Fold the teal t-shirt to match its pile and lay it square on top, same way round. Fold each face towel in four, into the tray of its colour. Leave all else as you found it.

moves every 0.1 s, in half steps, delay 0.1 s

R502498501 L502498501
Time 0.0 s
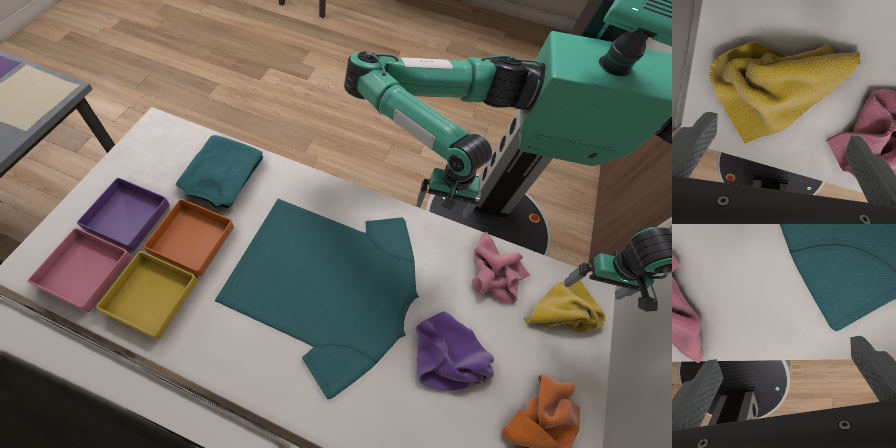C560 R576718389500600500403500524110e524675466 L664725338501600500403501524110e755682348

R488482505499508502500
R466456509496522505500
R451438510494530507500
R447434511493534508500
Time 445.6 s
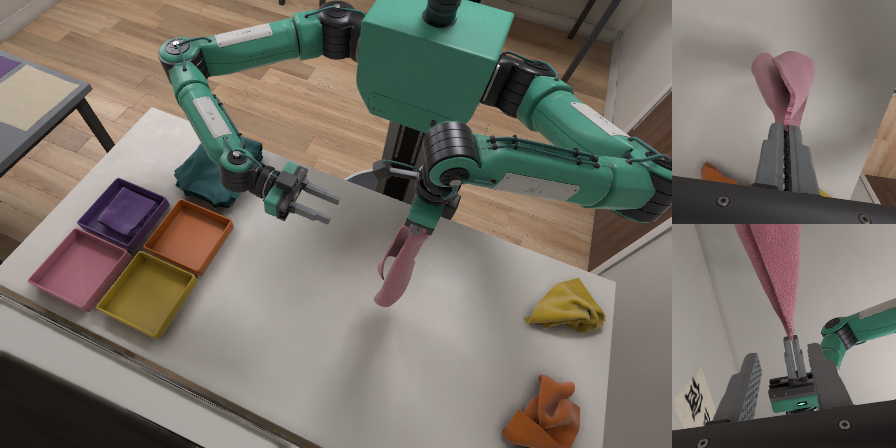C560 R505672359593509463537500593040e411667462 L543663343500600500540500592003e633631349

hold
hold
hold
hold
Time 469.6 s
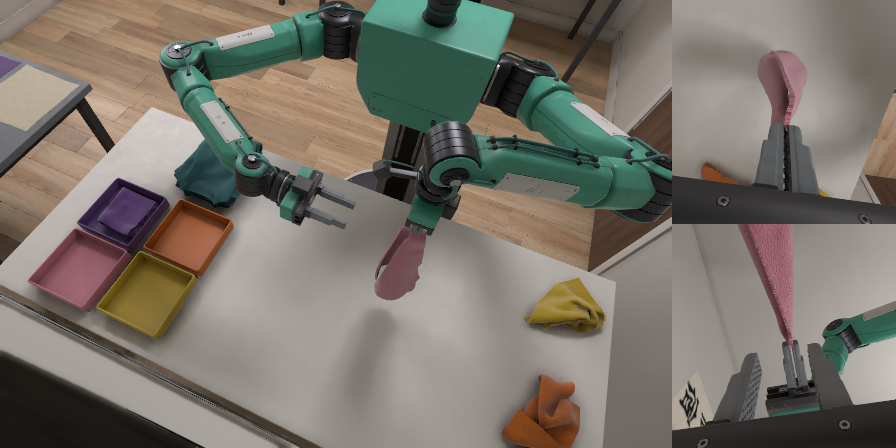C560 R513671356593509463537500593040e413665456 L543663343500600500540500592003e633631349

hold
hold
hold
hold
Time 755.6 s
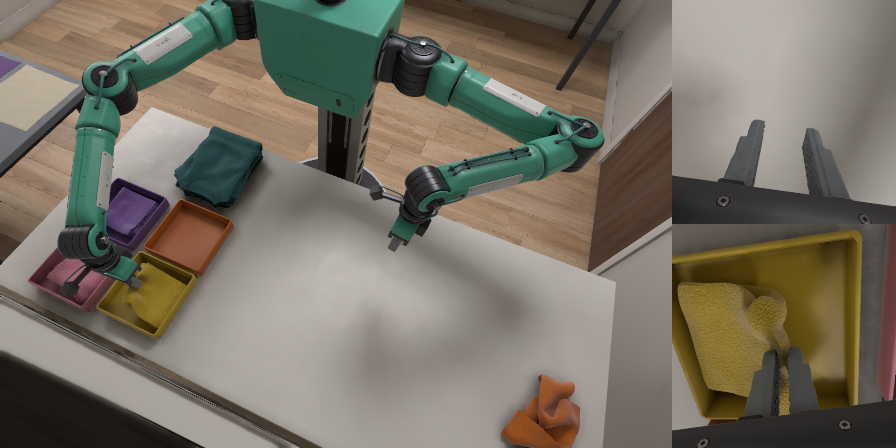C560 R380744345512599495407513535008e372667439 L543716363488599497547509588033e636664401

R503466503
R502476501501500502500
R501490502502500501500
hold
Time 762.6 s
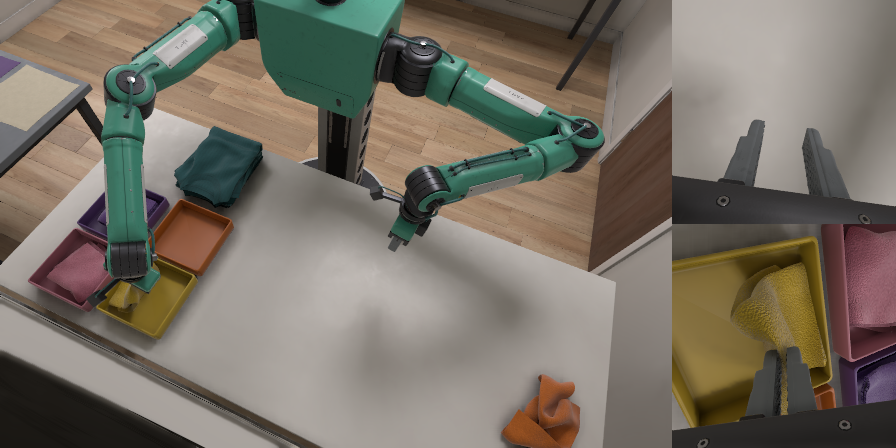C560 R383738344466593515415463537006e390659425 L543716363488599497547509588033e636664401

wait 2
R509502498501500502500
R518508495503500505500
R525510493502500507500
R526508491502500507500
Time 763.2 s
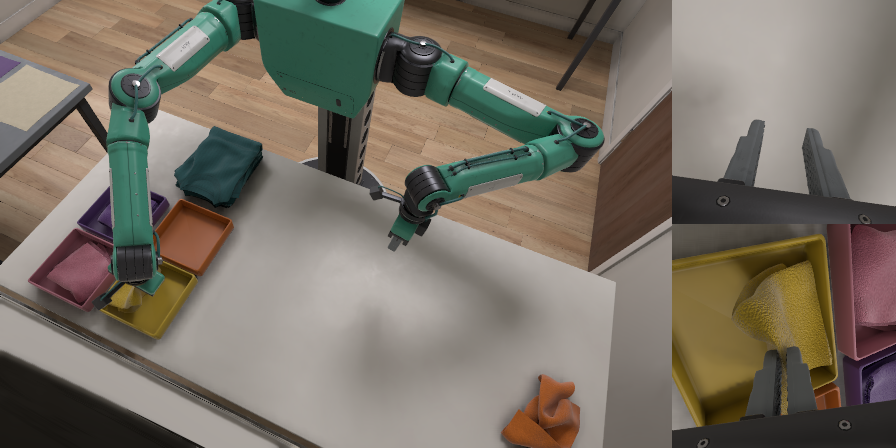C560 R386740343463592516416460537006e394661423 L543716363488599497547509588033e636664401

R526508491503500505500
R523510492503500505500
R523510494502500507500
R523508494502500507500
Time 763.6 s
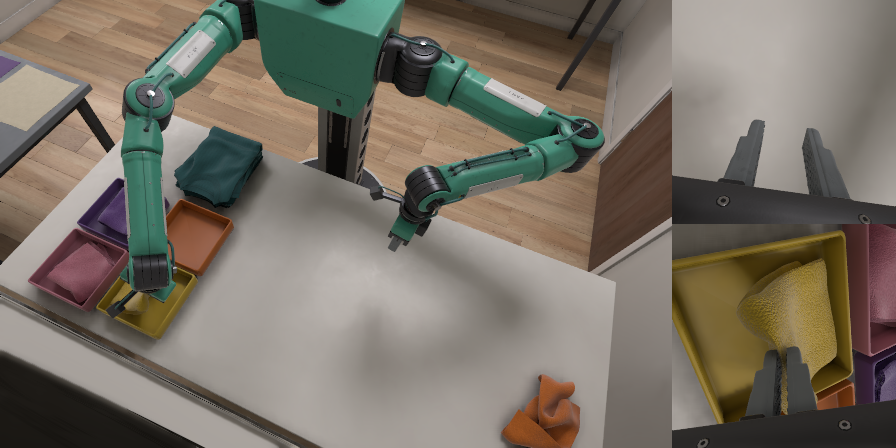C560 R391742341460590518418456536006e401664419 L543716363488599497547509588033e636664401

R518510495
R513514498501500504500
R509516498501500504500
R511516499
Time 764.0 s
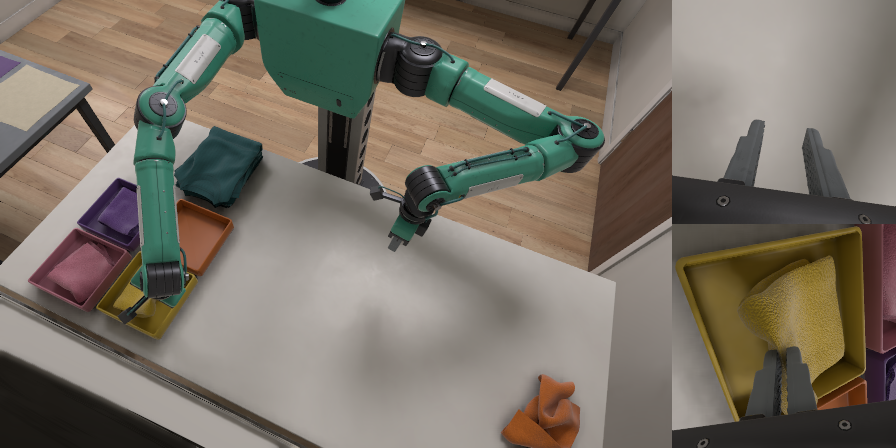C560 R394746339457588519419453536006e406668417 L543716363488599496547509588033e636664401

R511516499501500502500
R510516501501500504500
R506516502
R497514503
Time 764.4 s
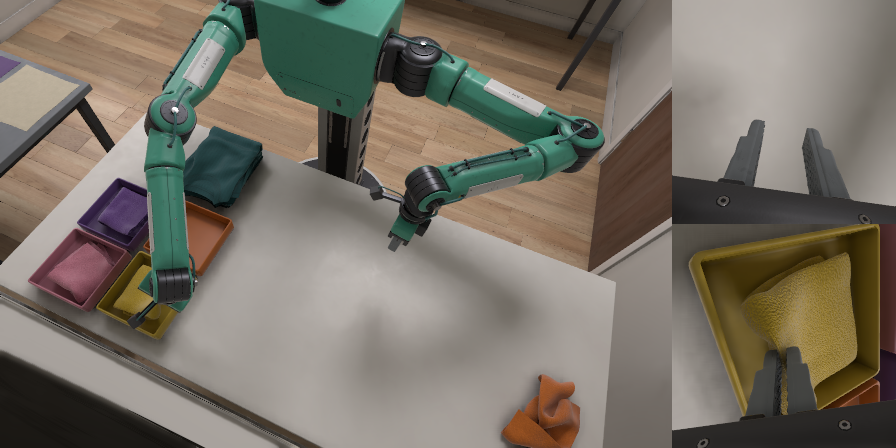C560 R396750338455587519420451536006e410671416 L543716363488599497547509588033e636664401

R496516505
R496516505
R496516505
R496514505
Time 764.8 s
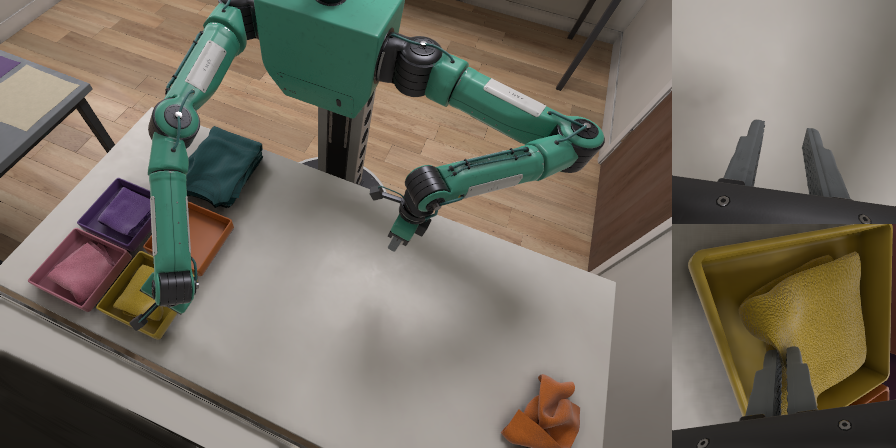C560 R396753338456587519420452536006e411674416 L543716363488599496547509588033e636664401

R496510505
hold
hold
hold
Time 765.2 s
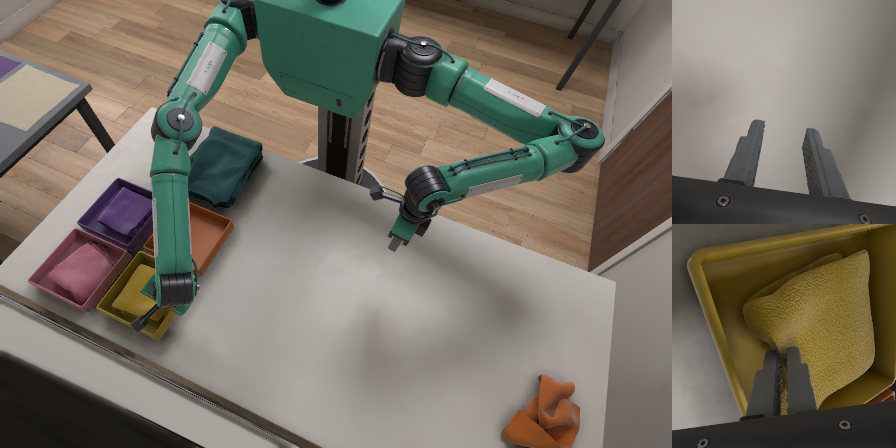C560 R395755338455587519420451535006e412675416 L543716363488599497547509588033e636664401

hold
hold
R498498506
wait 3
R498496506501500498510
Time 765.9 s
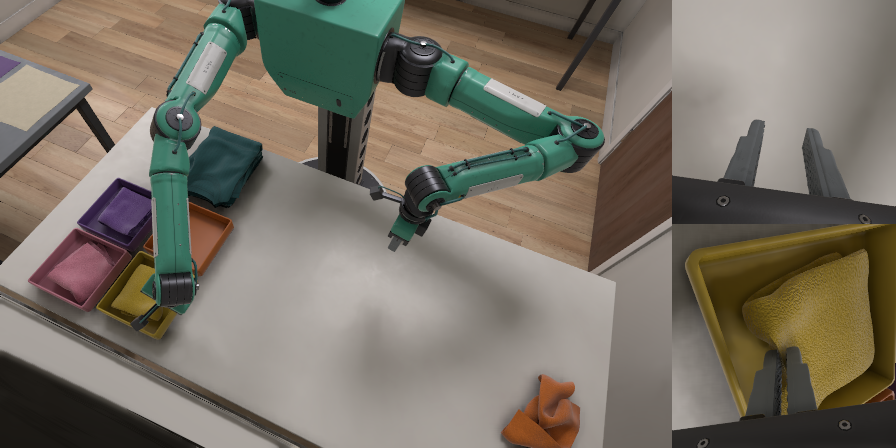C560 R395755339455587519420451536006e411675416 L543716363488599497547509588033e636664401

R498494506501500498514
R499494504
R501492502499500498500
R503488503495500494500
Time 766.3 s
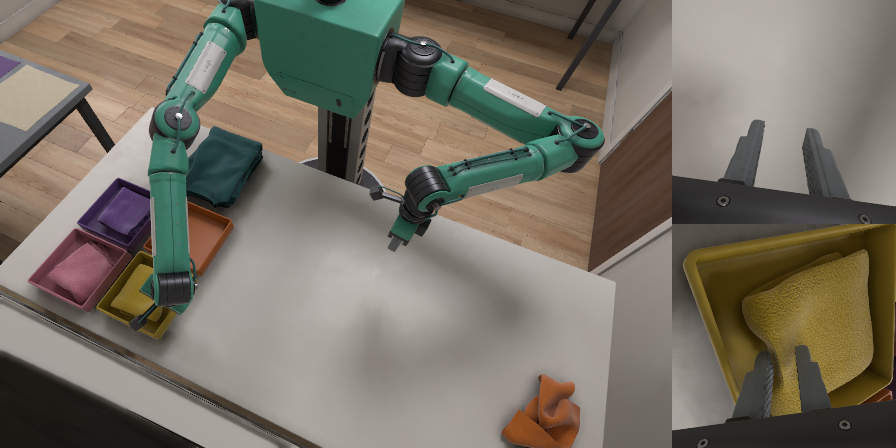C560 R395754339457588520419452535020e411674416 L543716363488599497547509588033e636664401

R503482503496500493500
R506480502498500493500
R506480500497500495500
R506480502
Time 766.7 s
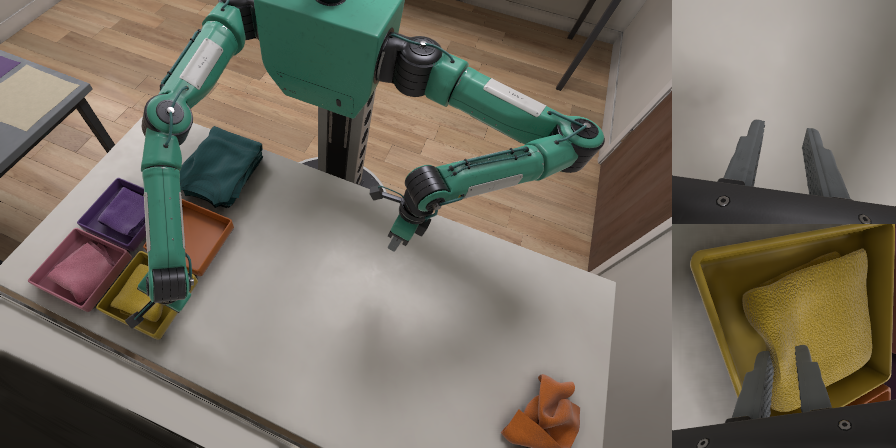C560 R396750338461590517418457537020e407671417 L543716363488599496547509588033e636664401

R504478501499500498500
R504478501499500496500
R504478501497500495510
R501474504497500491500
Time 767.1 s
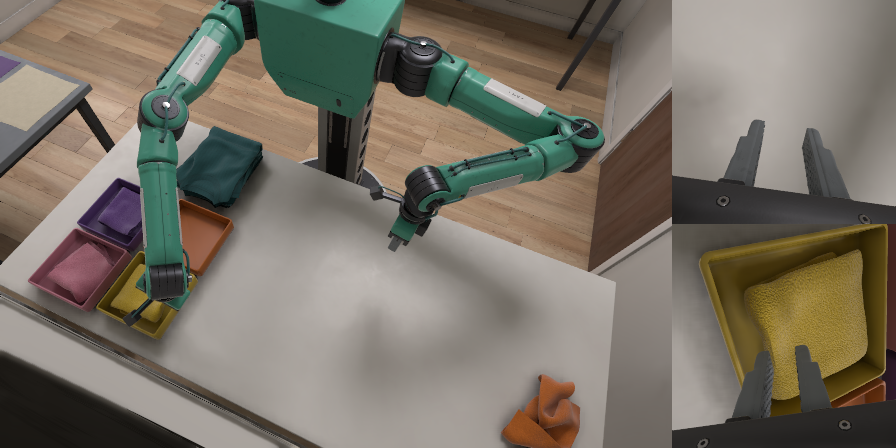C560 R398746338463592516416460537030e405668418 L543716363488599497547509588033e636664401

R494466507494500486510
R491462508492500483500
R491464508491500481510
R492464506491500481500
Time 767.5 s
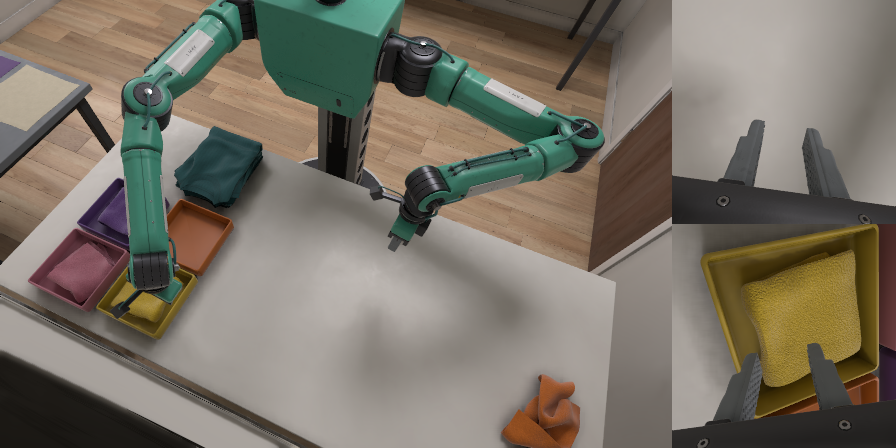C560 R396739338473596511412471538050e396662422 L543716363488599497547509588033e636664401

R491464508492500483517
R487468521492500483500
R480472538493500481516
R476476547493500481500e431478548
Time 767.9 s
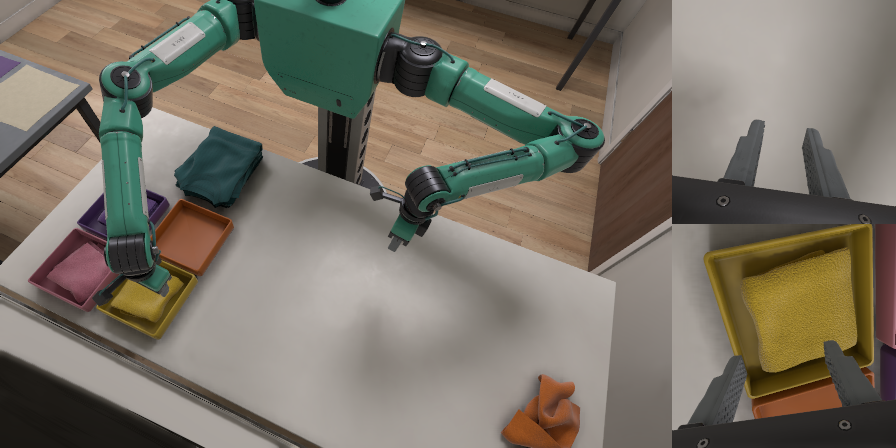C560 R394733342486599506410484540083e384657429 L543716363488599497547509588033e636664401

R478476548493500481517
R480476546493500481500
R481476542492500483500
R487482530495500490500
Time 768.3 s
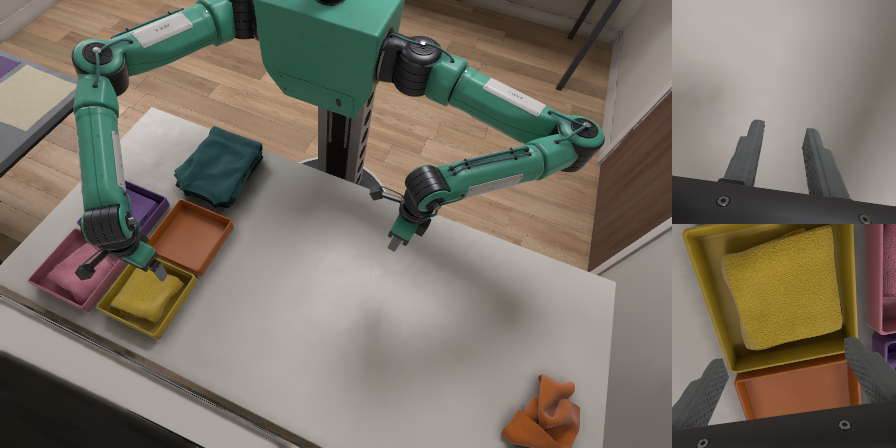C560 R389728351498600500408498540100e370653441 L543716363488599497547509588033e636664401

hold
hold
hold
hold
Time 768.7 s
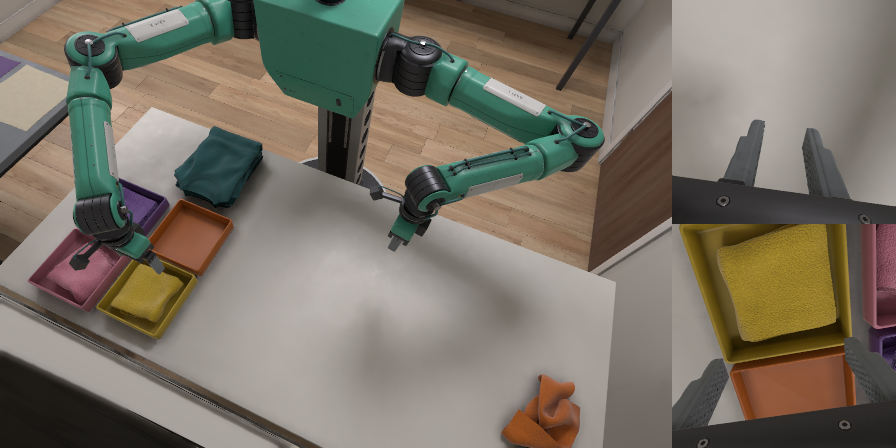C560 R389727353500600500408500540100e369653442 L543716363488599497547509588033e636664401

hold
R499500502
hold
hold
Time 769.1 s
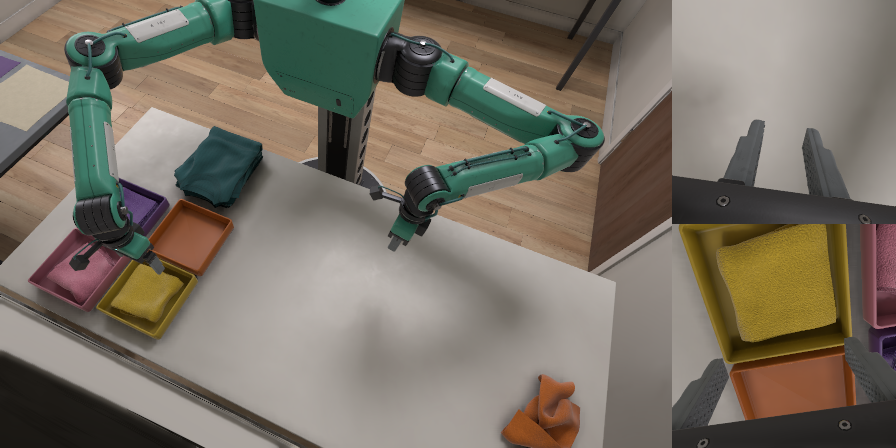C560 R389727353500600500408500540100e369653442 L543716363488599496547509588033e636664401

hold
R497510524493500504500
R495522546483500508500
R494526557479500508500
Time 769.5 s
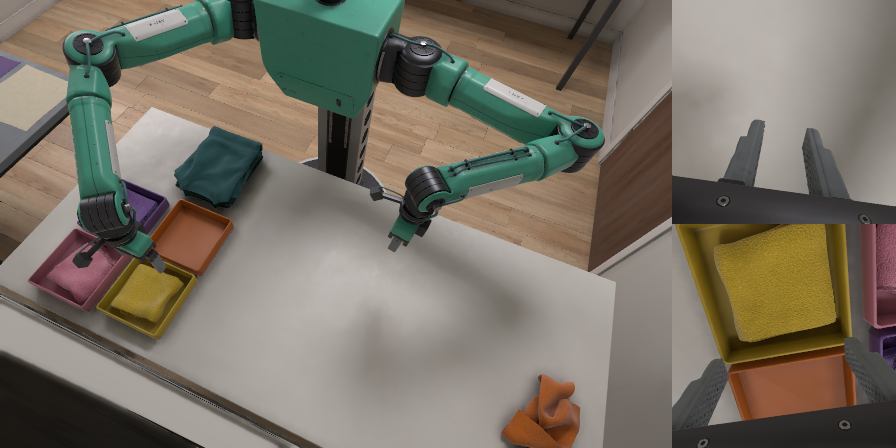C560 R389730357497600494408499540100e364652447 L543716363488599497547509588033e636664401

R494524557479500508500
R497526553481500509500
R498526549481500507500
R499516533
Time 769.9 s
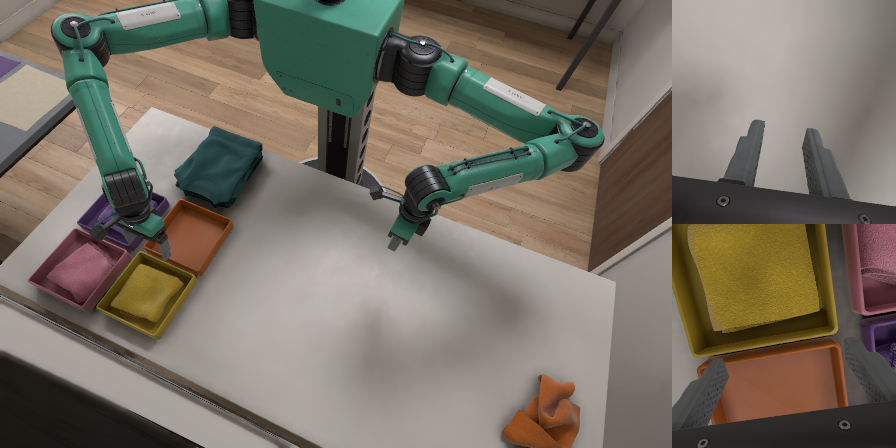C560 R388735368491597479408500540100e356652459 L543716363488599497547509588033e636664401

R500504515496500501500
hold
R499498502
hold
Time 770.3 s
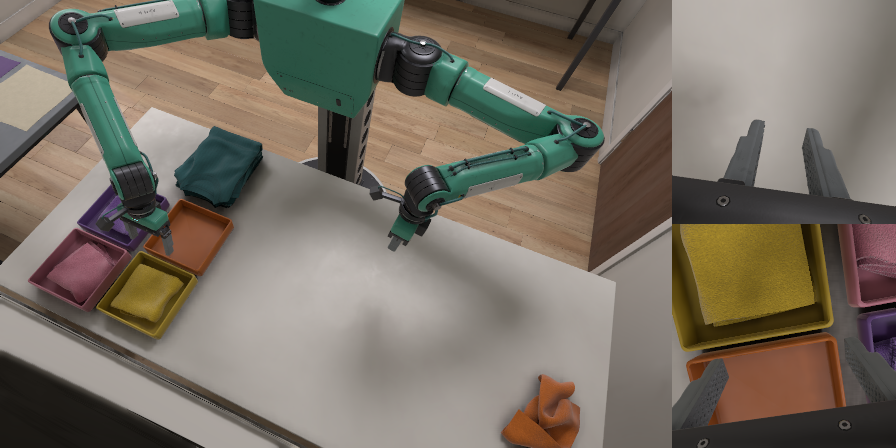C560 R388736369490597478408500540100e355652461 L543716363488599497547509588033e636664401

hold
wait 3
B500502500
B499509500
R501496502 B498520500
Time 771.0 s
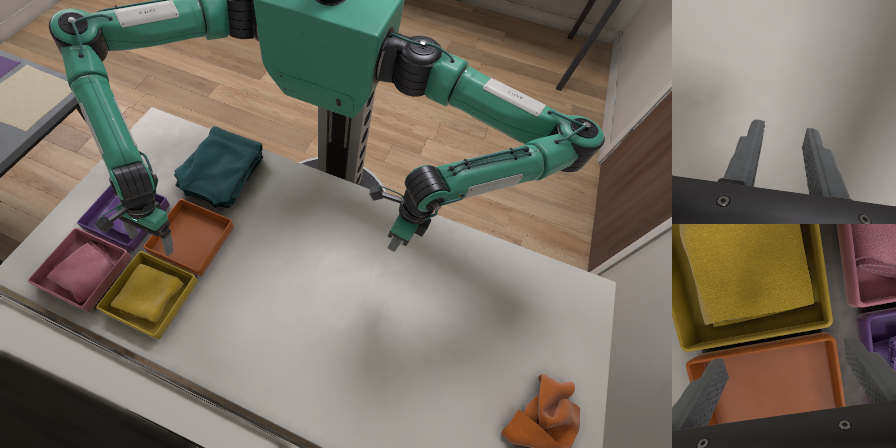C560 R389736369491597478408500540100e356652461 L544716363489599496547509588033e637664400

B497531500
B496540500
B495549501
R502498501 B494556501
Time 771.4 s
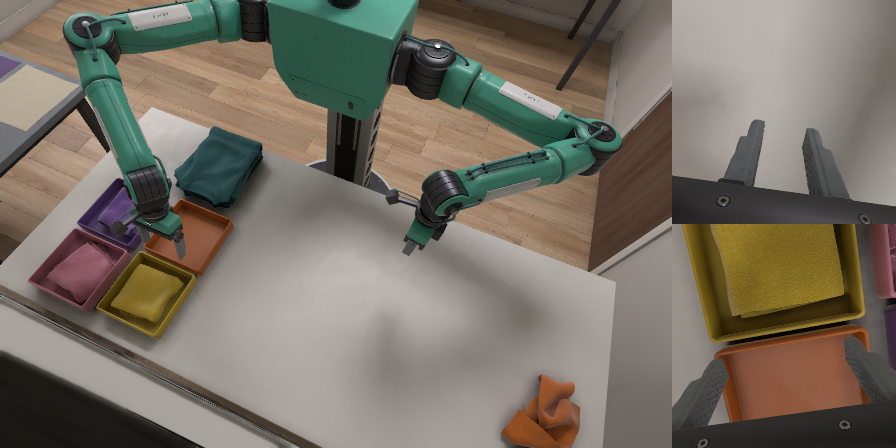C560 R402736365491597478408500540100e371652456 L557716359488599496547509588033e652664396

B493561500
B493566500
B493569500
B493569500
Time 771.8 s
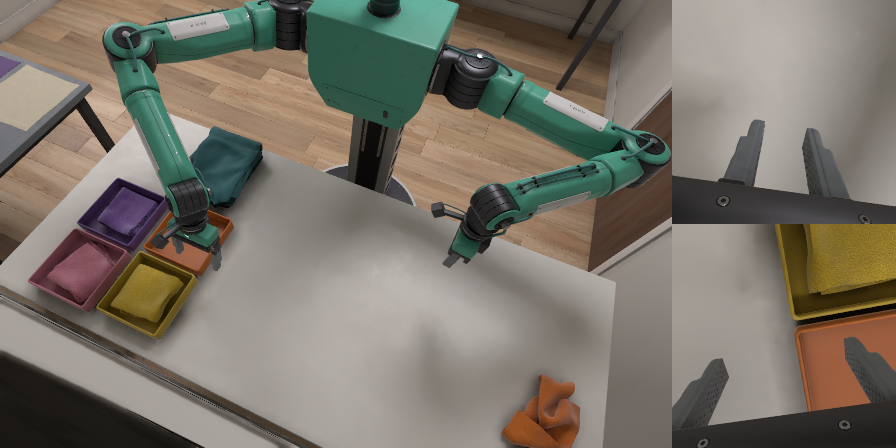C560 R427736357491597477408500540100e398652447 L582716351488599496547509588033e679664387

B493568501
B493567501
B494561500
B494555500
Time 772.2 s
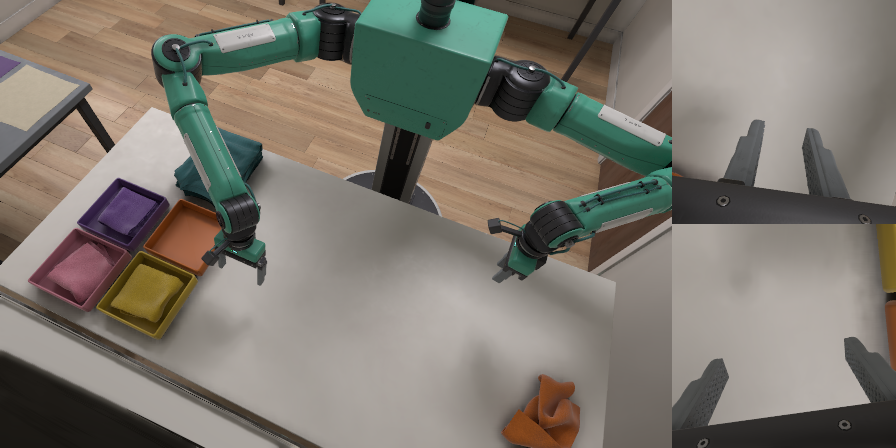C560 R455736347490597478408500540100e424652438 L610716342488599497547509588033e705664379

B495548501
B496539501
B497530500
B498519500
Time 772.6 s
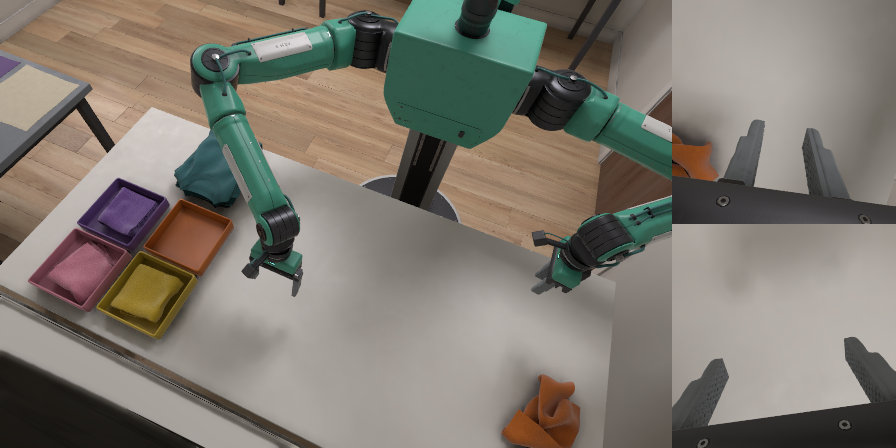C560 R473736341490597478408500540100e441652433 L629716336488599497547509588033e722664374

B499509500
hold
hold
hold
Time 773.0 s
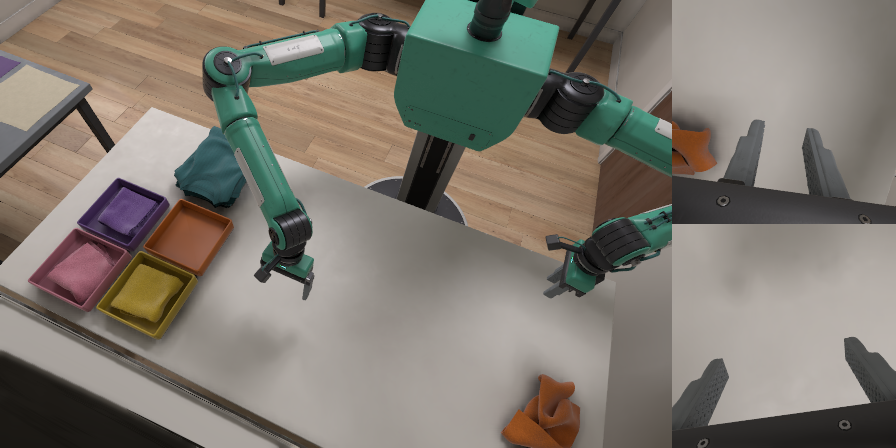C560 R476736341490597478408500540100e443652433 L631716335488599496547509588033e724664373

hold
R502488507506510493496 L507500483501500498503
R500480515512522487493 L510502465501498498504
R499476516513526485500 L513502458499498498500
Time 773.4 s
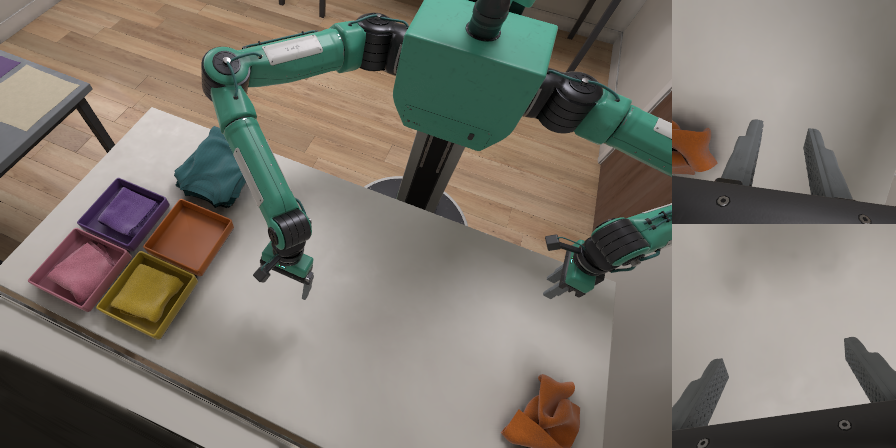C560 R476734341492598481410502544093e443651432 L632716333489599497547508588037e723664372

R501476517515526486496 L513502458499498496500
R501474517515526486500 L514502458
R502474515515526486496 L514504458499498496504
R502476515515526486500 L514504458
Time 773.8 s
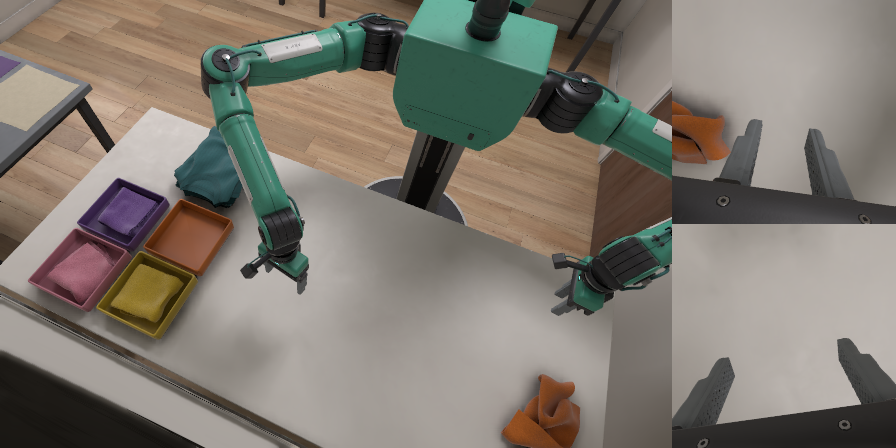C560 R476730344500600492421505561085e443651433 L635717323491600497546507588041e721664370

R502474515515526484496 L513502458499500496500
R502474515513526483500 L513502458499498496500
R502474515513526485497 L513502458499498496504
R504476516515526486500 L514502458
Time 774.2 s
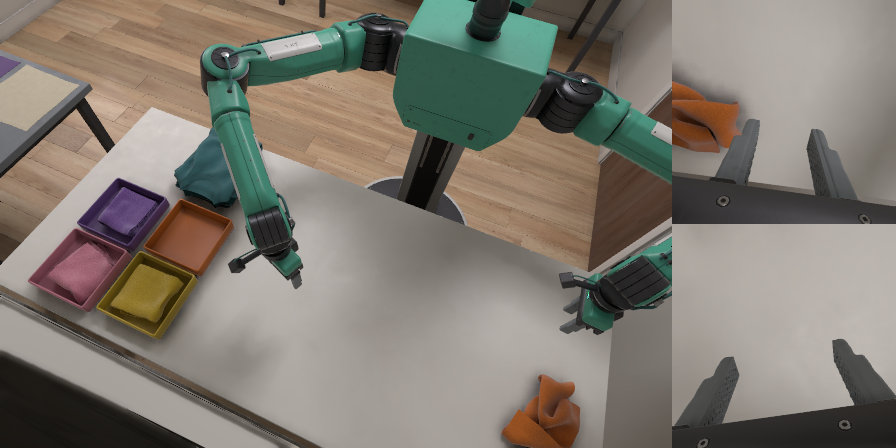C560 R477725347511599501435506575078e442650434 L638718314494600497545506589045e719665367

R504474516515526486496 L514502458499498498500
R504474516515526486500 L514502458499498496500
R502474515515526486496e502492501 L513502458499498496504
R502474513515526484500e500498500 L513502458e483496478
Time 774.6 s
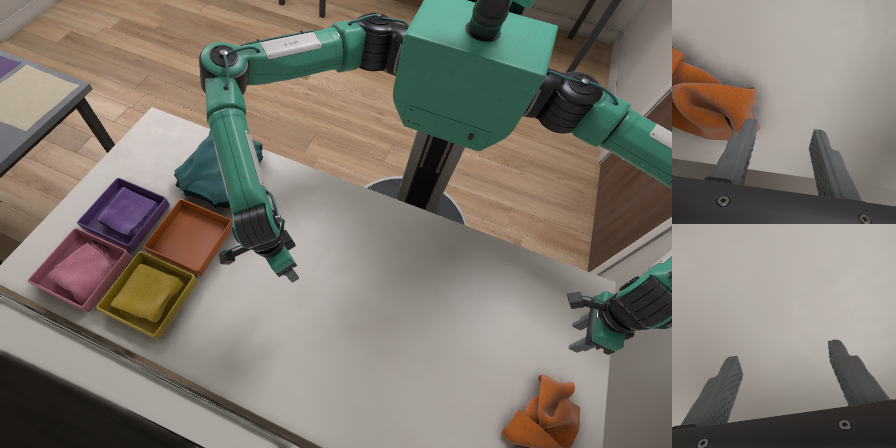C560 R478719350522597509451503587070e442649434 L641719305497600497544504589049e716665364

R504474514513526483497e497504503 L512502460501498498503
R506478514508526481500e492504512 L506500466
R510484515502524480497e487508523 L498504472501498498500
R512484516500524479500e483516528 L495502474
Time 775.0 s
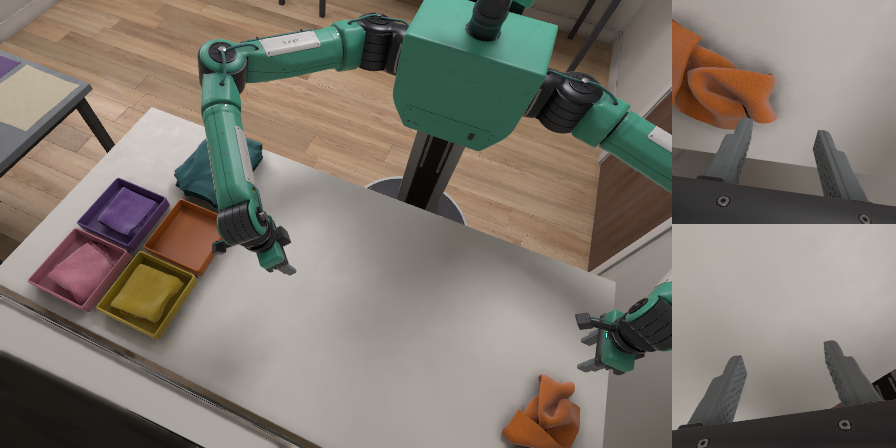C560 R479714353538592510471502596064e440650438 L643720295498600498543503590052e712665360

R512486514500524479496e483520528 L493502475501500498505
R512486514500524479500e484514533 L493504475
R512484514500526479497 L493504475
R512484514500526479500 L495504474500498500500
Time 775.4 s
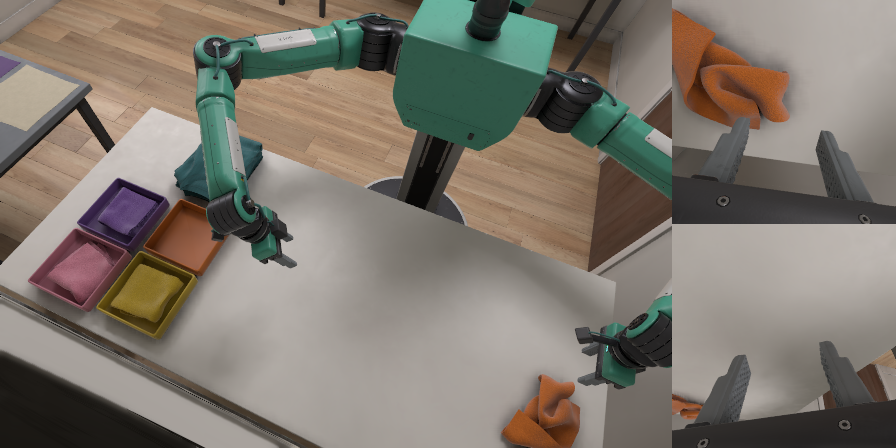C560 R482712355551586503486505599057e436653446 L641721290499600498543502590057e708665356

R512484514499524477497 L495504474500498500505
R511484514499524477500 L493504475501498498500
R511484514501524477497 L493504475
R511482514500524479500 L493502475
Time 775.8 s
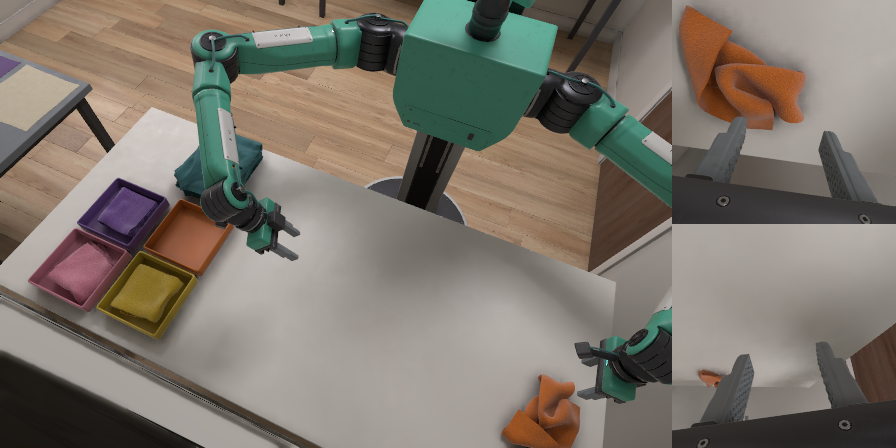C560 R484709357564577492506506600051e433656454 L640722284499600499542501591062e704666353

R511484512500524479496 L495504474500498500505
R511482512500524479500 L495504474
R509484513498526479497 L495504474
R509484513498526479500 L493502473500498500500
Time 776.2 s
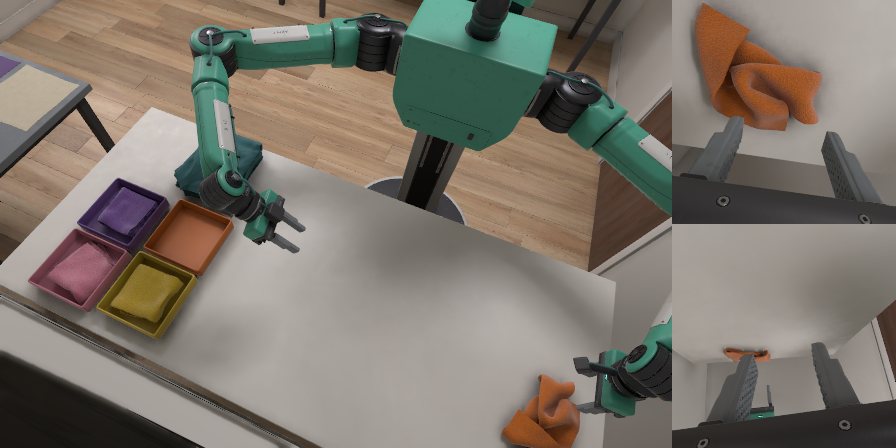C560 R487705360573565478527503596044e430659464 L639724278500600500541501591067e699667350

R509484513500522479500 L495502475
R506488508500514487500 L496502486
L499500496500500500503
hold
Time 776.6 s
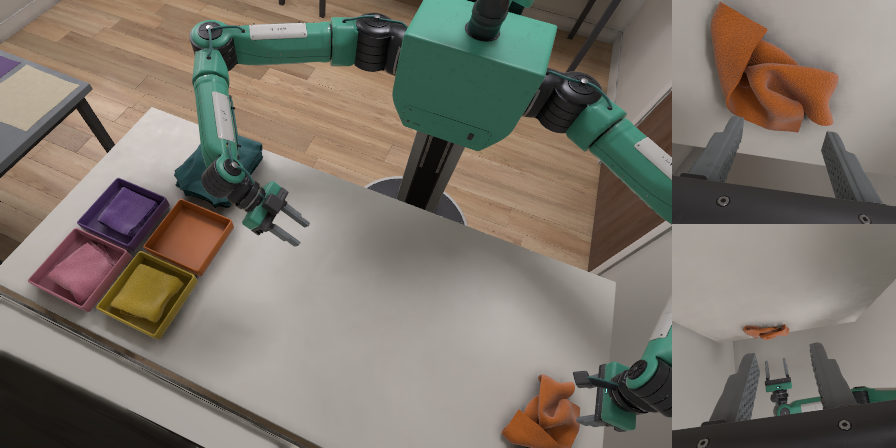C560 R488703361576558469537500593044e429661469 L638725274500600500540500591067e696667347

hold
hold
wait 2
L501498502
R504500501
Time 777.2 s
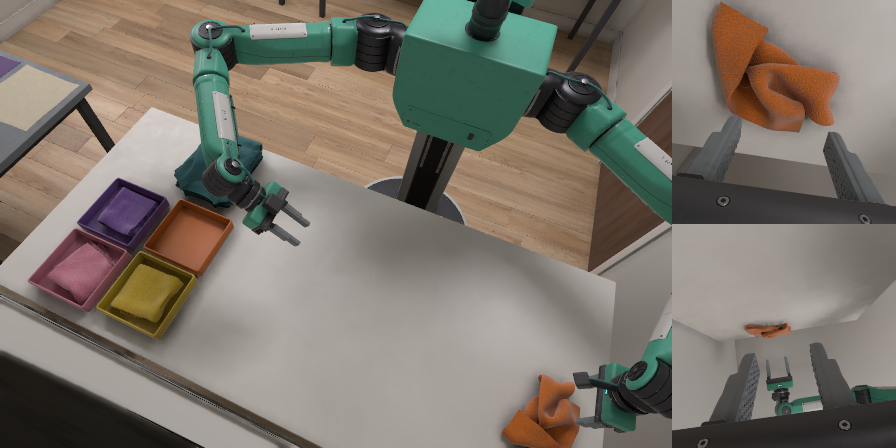C560 R488703361576558469537500593044e429661469 L638725274500600500541500591070e696667347

hold
hold
hold
L483512501500492500493
